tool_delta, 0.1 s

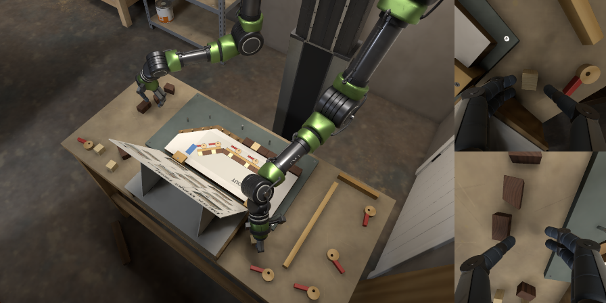R -325 1013 893, 1 100 0, 95 -1 -31, 47, tips 0 -33 145, 12 32 146, -12 32 146. L 91 1036 311, 0 100 0, 14 -1 -99, 44, tips 0 30 145, 12 -30 146, -12 -31 147. Base. Camera 1094, -1 85 53, 100 1 0

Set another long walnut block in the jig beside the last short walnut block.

R509442499501500528499t500501500i500499500m500500500 L501500469500497485505t500503500i500498500m500498500 B500500500
